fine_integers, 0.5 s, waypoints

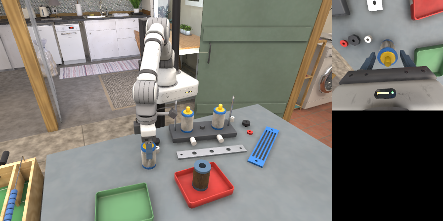R 642 -366 80, 0 0 -100, 95 -31 0, 71. Camera 1187 -577 583, -76 40 -51, 46 89 0
64245,-36583,8005,25430,18419,-51,7112

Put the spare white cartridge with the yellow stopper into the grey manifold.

64306,-36602,8004,25427,18416,-48,4189
